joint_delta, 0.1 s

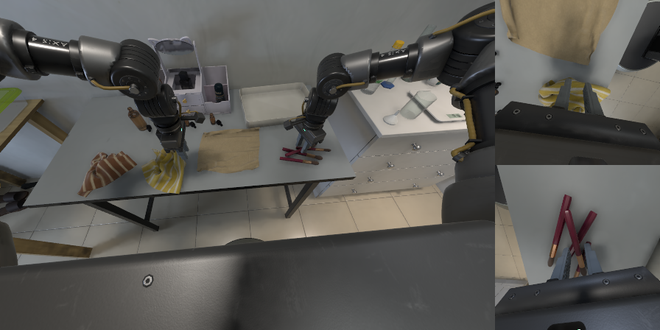R joints 104 32 -122 106 -63 5 53, 508 -256 43, 0 0 -100, 95 32 0, 26. L joints 109 24 -115 114 -68 9 88, 478 181 98, 1 0 -100, -100 -1 -1, 24. Torso joints 628. Base. Head -5 58. Camera 119 -6 559, 53 -5 -85, -9 -100 0

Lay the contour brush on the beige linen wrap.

R486499498493506489497500 L500499500500500500501500 B500500500 E500500
